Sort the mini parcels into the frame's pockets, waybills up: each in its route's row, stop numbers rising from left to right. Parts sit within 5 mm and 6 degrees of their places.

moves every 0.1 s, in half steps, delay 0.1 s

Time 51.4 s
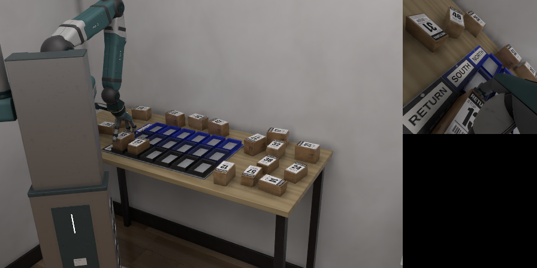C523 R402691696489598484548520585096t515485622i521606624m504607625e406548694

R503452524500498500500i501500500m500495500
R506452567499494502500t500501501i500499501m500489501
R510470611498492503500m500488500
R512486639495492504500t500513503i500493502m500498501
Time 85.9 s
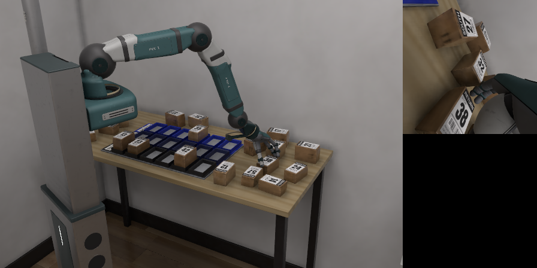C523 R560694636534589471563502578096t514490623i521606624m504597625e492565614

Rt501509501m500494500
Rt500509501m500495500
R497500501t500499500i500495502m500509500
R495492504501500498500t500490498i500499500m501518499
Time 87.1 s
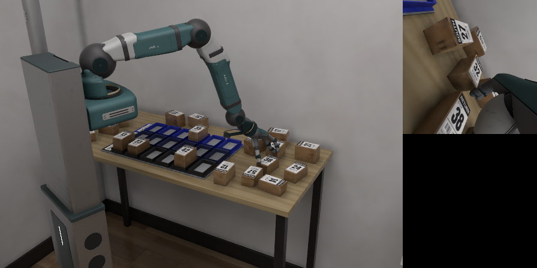C523 R559692638535589472563499578096t515485621i521604625m504609624e491563615

R502508497
R501504498
hold
hold
R500502500
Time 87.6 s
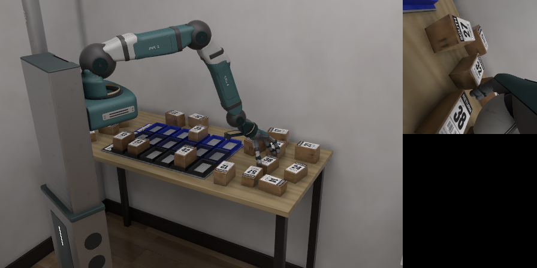C523 R559693637535589472563500577096t515485621i521604625m504609624e491563615

R500506500
R500510500
R500512500502502501500
R500512500
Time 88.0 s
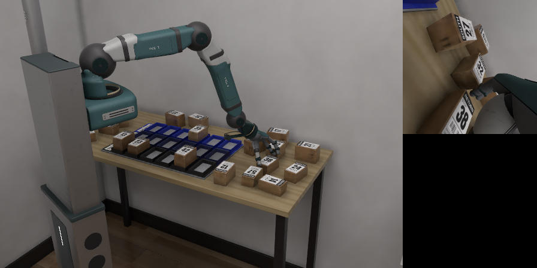C523 R559694637534590472564500577096t515485621i521604625m504609624e491565615

R500512500
R500510500t500505502i500495501m500494501
R498510499i500496501
R498512499i501501500
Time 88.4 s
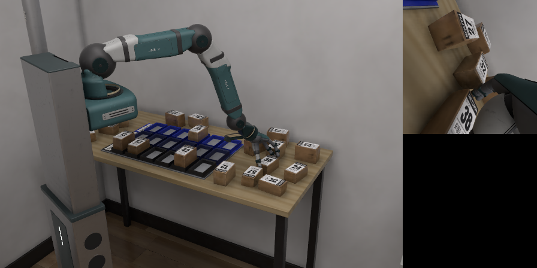C523 R559696637534590472564499577096t515488623i520600626m504605625e492567615

R498516499t500498500i501504499m500494501
R499516497m500494500
Rm500495500
Rm500495500
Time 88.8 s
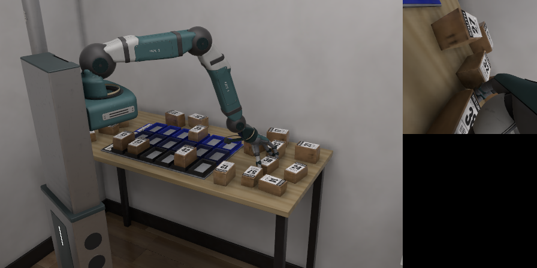C523 R559698637534590472564500577096t515484622i521605624m504598625e492569615

Rm500495500
Rt500506502i500498501m500499500
Rt500513504i500494502m500498500
Rt500514504i500494502
R500504500t501514504i500492502m500495500
Ri500491502m500494500
Rt501513503i500491502m500493500
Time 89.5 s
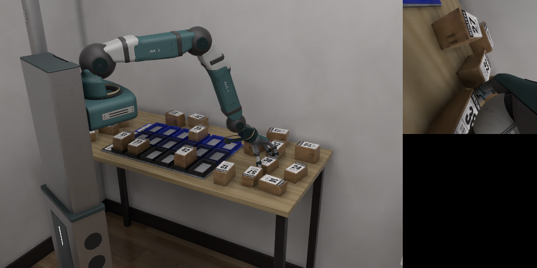C523 R559698637534590472564500577096t515488623i521603625m504598625e492569615

Rt501514503i500493502
Rt501515503i500493502m500492500
Rt500516504i500492503
hold
hold
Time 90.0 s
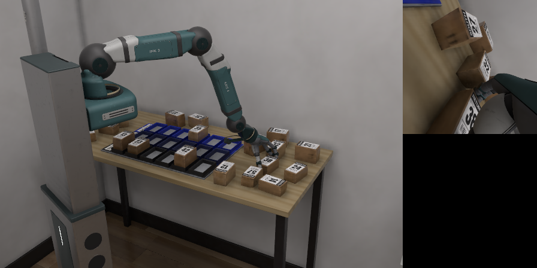C523 R559698637534590472564499577096t514487623i521604625m504597625e492569615

hold
R504508497512516511500
R506510497523534524500
R506510497530546528500t503519505m500494501
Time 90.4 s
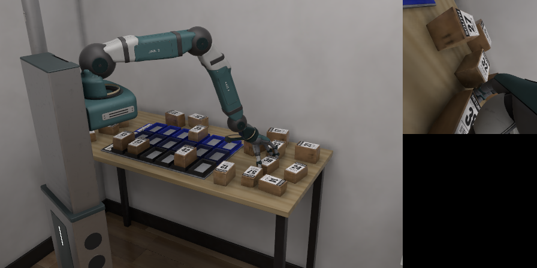C523 R559698637524594476572499569096t511486622i522603625m504597625e492569614

R507508495534552526500t506519505
R507508492536554522500
R505508491535556519500t508519505i498491502m500493500
R503506490537554516500
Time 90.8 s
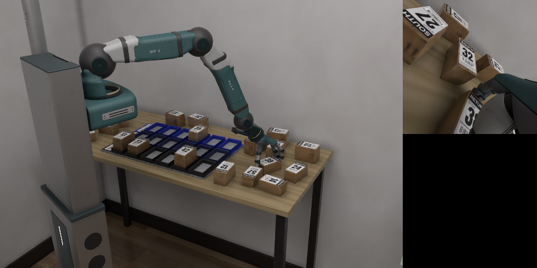C523 R560699637503600495592499539096t512487622i522603625m504597626e493569612

R502506492533550511500
R501500494522532505500
R500490496
R498466499
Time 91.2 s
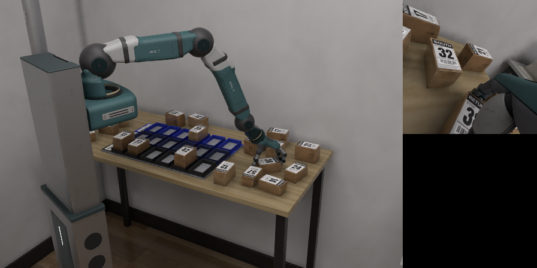C523 R560698637499599510599500517096t517486623i521602625m503596625e493568611

R495440502t500519504m501495500
R477410505500498500500
R453398511500494500500
R420408520497490501500
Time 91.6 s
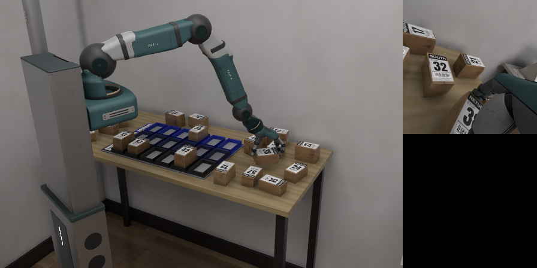C523 R555682638499599510598499518096t517487623i520602625m504595625e490552611

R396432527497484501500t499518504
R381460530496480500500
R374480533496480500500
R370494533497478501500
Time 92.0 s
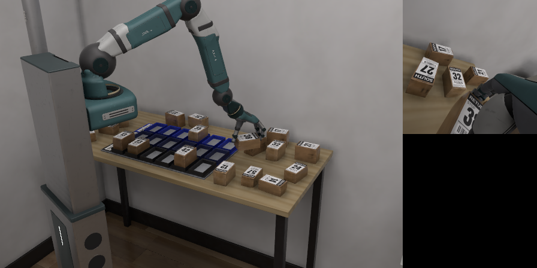C523 R532672643499600508595499530096t515487623i520602625m504595625e481537616

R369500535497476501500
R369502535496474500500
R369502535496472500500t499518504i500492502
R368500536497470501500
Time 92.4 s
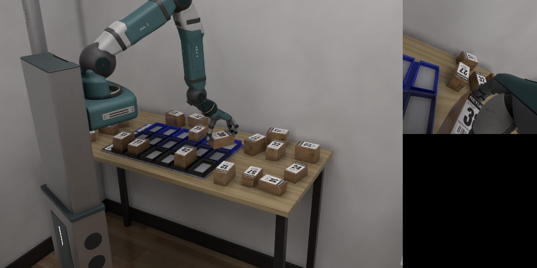C523 R506672649499600505588499547096t515487623i520602625m504595625e474533624

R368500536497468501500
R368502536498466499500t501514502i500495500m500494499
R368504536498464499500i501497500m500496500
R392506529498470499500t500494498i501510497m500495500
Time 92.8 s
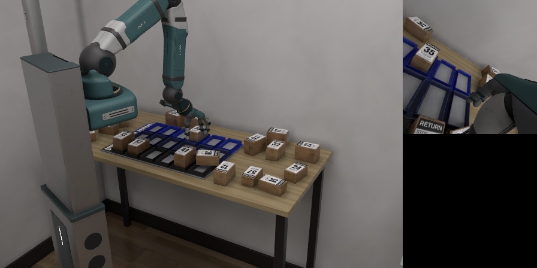C523 R479672655499600503575499566064t515508627i520586629m504588625e465532636

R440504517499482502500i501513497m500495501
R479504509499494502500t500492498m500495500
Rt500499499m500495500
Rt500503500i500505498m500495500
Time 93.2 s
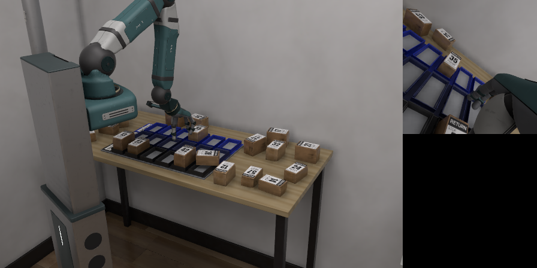C523 R472673657499600502570499572073t515500625i521595627m504582625e462533640

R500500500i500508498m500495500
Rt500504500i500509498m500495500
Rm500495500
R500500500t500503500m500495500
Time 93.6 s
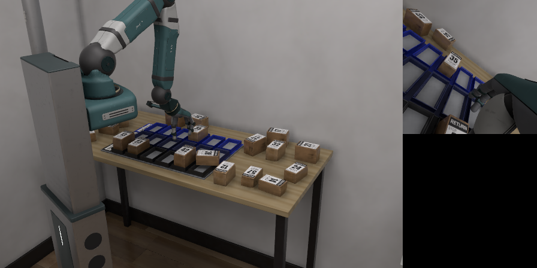C523 R472673657499600502570500572069t515505625i521601626m504576625e462533640

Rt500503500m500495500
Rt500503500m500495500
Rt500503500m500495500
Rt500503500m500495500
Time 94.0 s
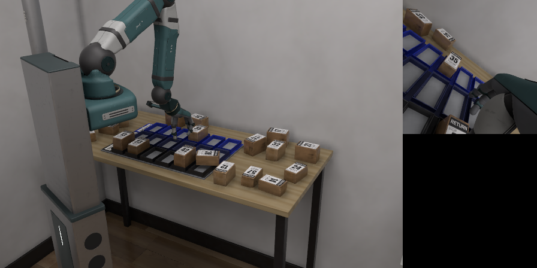C523 R472673657499600502570500572063t515508625i521602626m504569625e462533640

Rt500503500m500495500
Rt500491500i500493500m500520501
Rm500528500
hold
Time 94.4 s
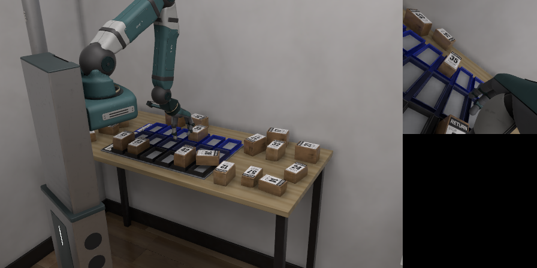C523 R472673657499600502570500572072t515503625i521595626m504584627e462533640

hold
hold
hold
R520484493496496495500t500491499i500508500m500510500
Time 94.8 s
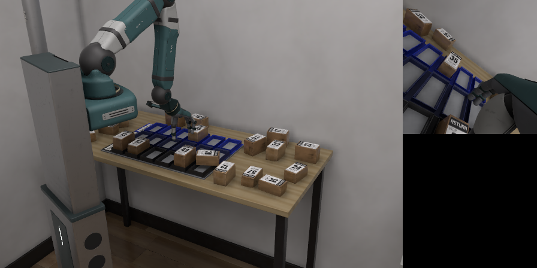C523 R472673657499600502570500572080t515500625i521595626m504594625e462533640

R547470485488490489500t500485497i500514497m500515499
R583470475477482483500m500513498
R610484467470476479500
R624494461467472477500
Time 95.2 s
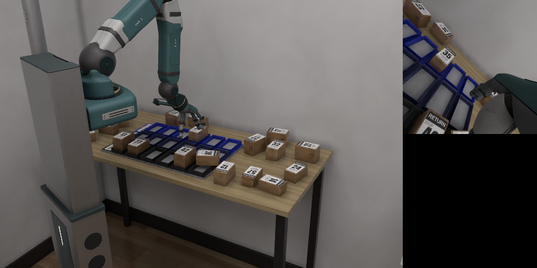C523 R487668653510599489561503579096t515485622i521604625m504609624e465527631

R624502459466470479500
R602506465471472482500
R575510473479478488500
R541508484488488493500
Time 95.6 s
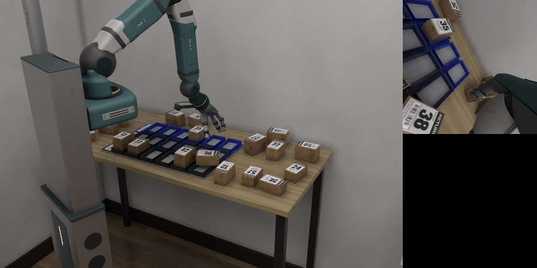C523 R509669645526593473546513588096t515484622i521604625m504610624e471528624

R516504493
hold
hold
R488506498501492489500t500507503i500495501m500494502
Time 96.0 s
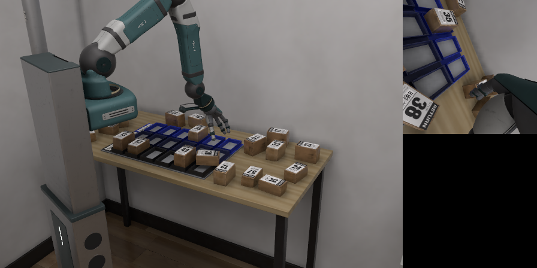C523 R511669645527592471544515588096t515484622i521604625m504610624e472529624

R474516497503484479500t500513503m500488502
R458526497503474465500t500513502m500489501
R449536497503468454500t500506501m500495500
R444546494503466449500t500502500m500496500
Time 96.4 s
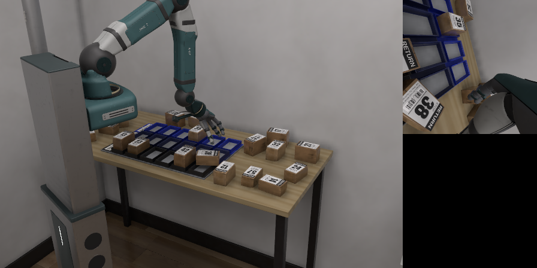C523 R504674644551583480531504595085t515496624i520595627m504598625e475538629

R446552495503468449500
R458554497502476460500i501509498
R474548497500486475500t500501499
R488530498500494488500t500501500i500504499m500498500
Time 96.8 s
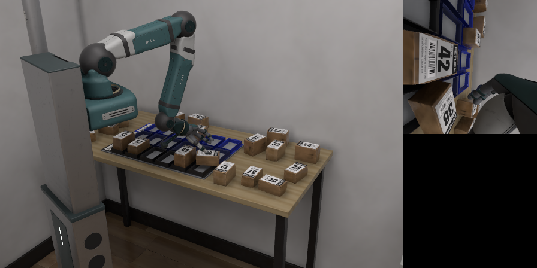C523 R497683644574566491515497599085t515497624i521600626m504595625e479563637

R496512500t500507501i500497501m500496500
Rt500501500i500498500m499500500
Ri500499499m500501500
R500500500500500500500i500501499m500502500
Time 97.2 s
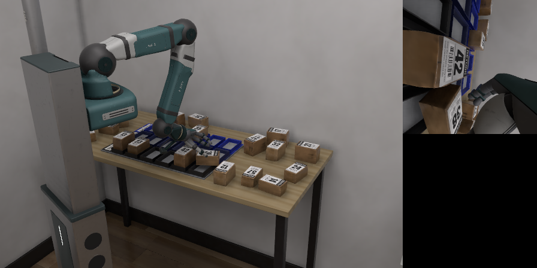C523 R496685644576565492514497599080t515500625i521596627m504594625e479565638

R500504500
R500508500i500504498
R500512500i500507498
R500512500t500506501i500505499m500498500
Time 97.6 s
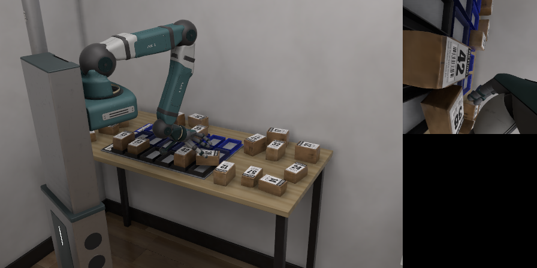C523 R496686644576565492514496599081t515499624i521595627m504595625e479567638

R500512500t500499500i500505498m500501500
R500510500t500499500i500502499m500501500
R500510500m500501500
R500512500
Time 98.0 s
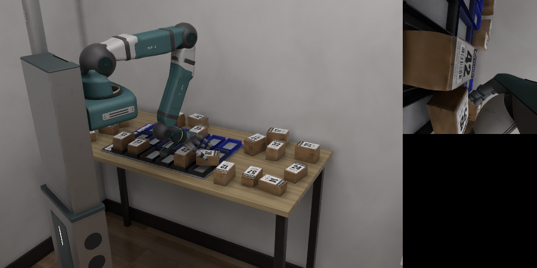C523 R496689644576565492514496599081t515500625i521595627m504595625e479569638

R500512500
R499510502
R499510502t500502500i501507498m500499500
R498512499t500509501i500503500m500497500
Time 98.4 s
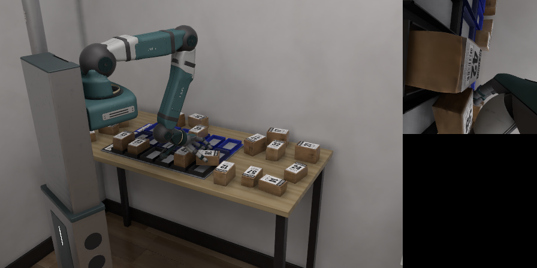C523 R496691644576565492514496599080t515500625i521596627m504595625e479572638

R500512500t500515501i500498501m500494500
R500512500t500514500i500494501
R499512502t500491499i500501499m500503500
R499510502
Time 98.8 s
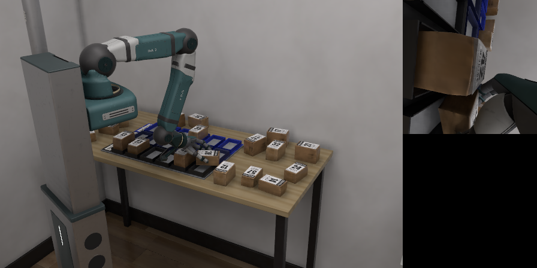C523 R496694644576565492513496599066t515511625i521593627m504591625e479574638

R500506500i500503498
Ri501500499
Rt500503500i501501500m500499500
Rt500510501i501498501m500497500
